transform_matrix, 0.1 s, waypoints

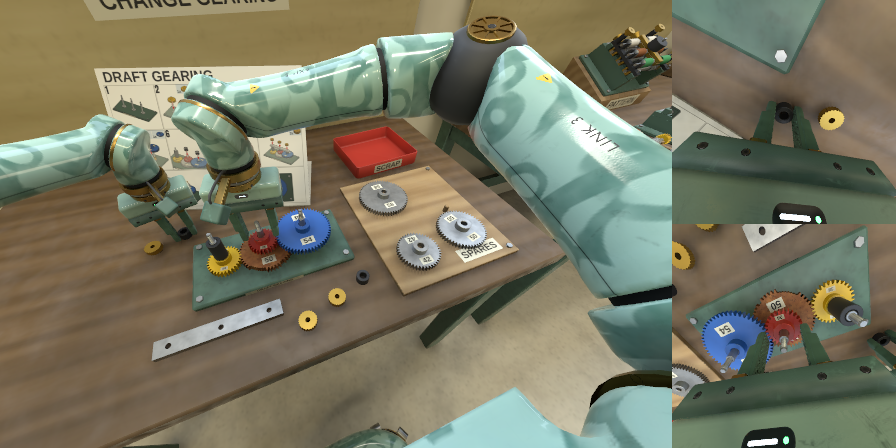R 531 6 71, 0 0 -100, 16 99 0, 45. L 647 170 5, 0 0 -100, -24 97 0, 23. Base. Camera 217 -27 412, 62 -23 -75, -35 -94 0
right matrix: -0.987 0.162 -0.005 0.531 0.162 0.987 -0.004 0.006 0.004 -0.005 -1.000 0.071; gripper: 0.045
left matrix: -0.971 -0.239 0.002 0.647 -0.239 0.971 -0.004 0.170 -0.001 -0.004 -1.000 0.005; gripper: 0.023
base: 0.000 0.000 0.000

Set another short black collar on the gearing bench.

right matrix: -0.987 0.161 -0.006 0.531 0.161 0.987 -0.005 0.006 0.006 -0.006 -1.000 0.061
left matrix: -0.971 -0.237 0.001 0.647 -0.237 0.971 -0.006 0.171 0.001 -0.006 -1.000 0.002; gripper: 0.018
